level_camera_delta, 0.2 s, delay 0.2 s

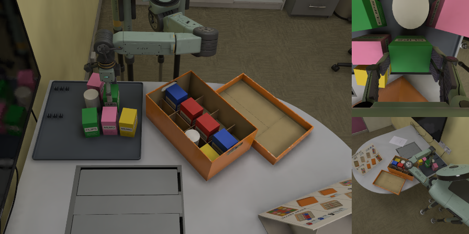R -202 976 887, -1 100 0, -4 0 100, 75. Base. Camera 1098, 5 79 62, 100 -6 0

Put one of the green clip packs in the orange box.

R504419499500499500496 B500500500
